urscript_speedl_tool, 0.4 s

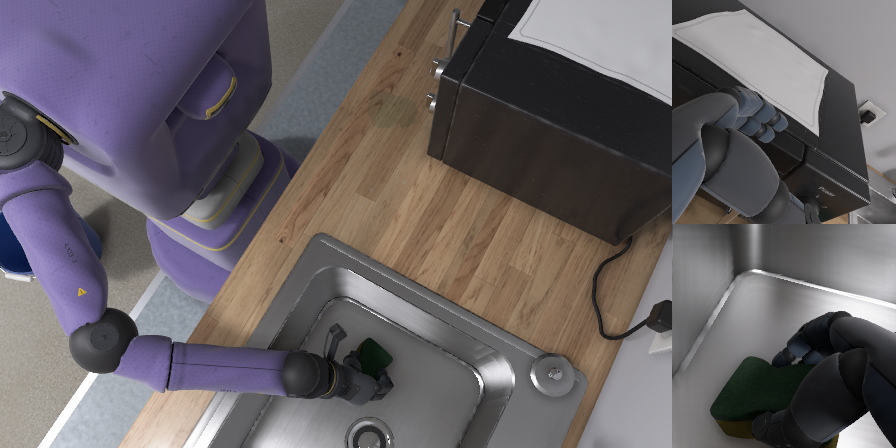R -19 1095 98, 14 89 43, 74 20 -64, 40, tips 17 11 106, 26 67 107, 7 67 107. L 125 655 615, -11 39 -92, -97 -25 1, 83, tips 17 11 104, 26 -92 107, 7 -92 107. Camera 1878, -7 94 33, 100 7 0

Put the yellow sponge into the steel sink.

speedl(in_tool([0.000, 0.000, 0.000, 0.00, 0.00, 0.00]), a=5) # right
rq_move(0) # right
set_thumb([0.000, -0.068, -0.004]) # right
set_index([0.000, 0.066, -0.003]) # right
set_middle([0.000, 0.066, -0.003]) # right
speedl(in_tool([0.000, 0.000, 0.000, 0.00, 0.00, 0.00]), a=5) # left
rq_move(0) # left
set_thumb([0.000, 0.000, 0.000]) # left
set_index([0.000, 0.000, 0.000]) # left
set_middle([0.000, 0.000, 0.000]) # left
